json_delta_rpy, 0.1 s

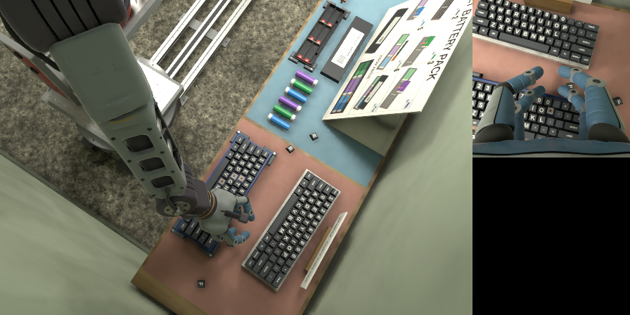R 756 -233 70, 51 13 -85, 26 -97 1, 22, tips 18 -19 147, 18 19 147, -18 19 146, -18 -19 146. Camera 771 -305 926, -13 23 -97, 84 54 2

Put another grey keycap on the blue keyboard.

{"arm": {"position": {"x": 5.1, "y": -11.0, "z": -1.3}, "rotation": {"roll": -0.1, "pitch": 1.0, "yaw": 1.4}, "grip": 0.17}}
